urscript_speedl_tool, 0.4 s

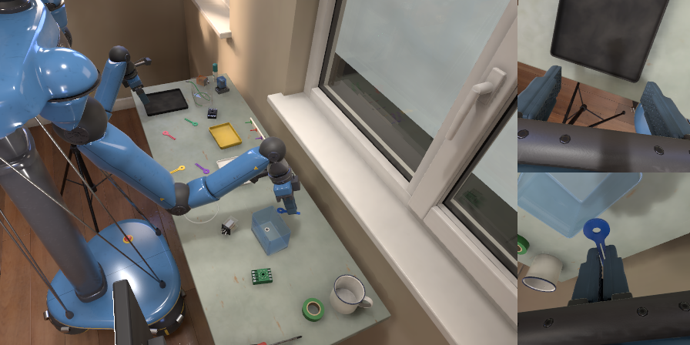R 155 870 680, 34 92 -19, 11 16 98, 8. L -461 906 1317, 13 94 31, 49 21 -84, 94. Base. Camera 1007, 4 72 69, 100 -6 0

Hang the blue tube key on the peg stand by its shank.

speedl(in_tool([0.077, 0.156, -0.129, -0.17, -0.46, -1.82]), a=5) # right
rq_move(255) # right
speedl(in_tool([0.000, 0.000, 0.000, 0.00, 0.00, 0.00]), a=5) # left
rq_move(0) # left
set_base([0.000, 0.000, 0.000])
